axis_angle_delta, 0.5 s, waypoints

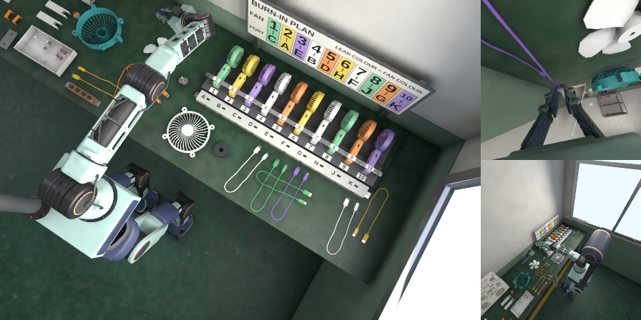R 736 267 69, 10 84 -53, -99 10 -3, 15. Base. Camera 200 -445 1232, 16 12 -98, 52 -85 -1

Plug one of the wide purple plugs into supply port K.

position: -1.1 -0.9 14.4; rotation: -0.63 -0.47 0.62 32.1; gripper: 0.0
base: 0.0 0.0 0.0
